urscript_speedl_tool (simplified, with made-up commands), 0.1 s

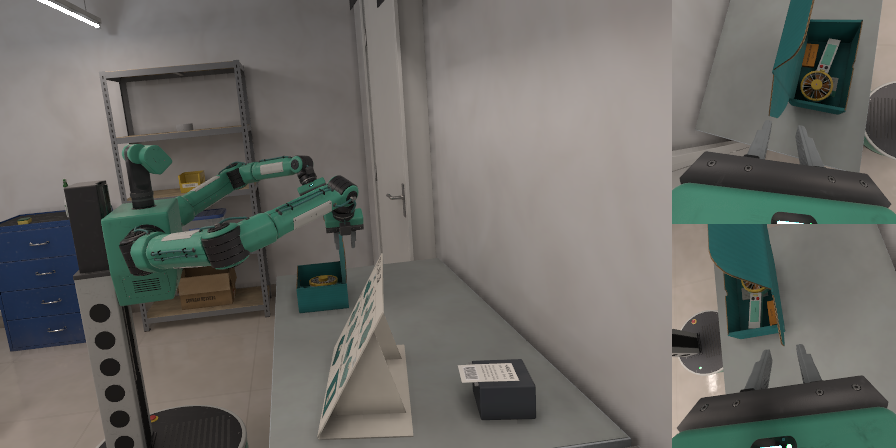R -8 406 1619, -3 86 50, 100 -1 6, 37. L -86 379 2057, 32 86 -40, -95 30 -13, 36. Base. Camera 647, -2 21 98, 100 9 0

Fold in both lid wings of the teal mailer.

right: speedl(in_tool([0.000, 0.000, 0.000, 0.00, 0.00, 0.00]), a=5)
right: rq_move(170)
left: speedl(in_tool([-0.014, -0.111, 0.041, -0.79, 0.21, -0.20]), a=5)
left: rq_move(171)
set_base([0.000, 0.000, 0.00])
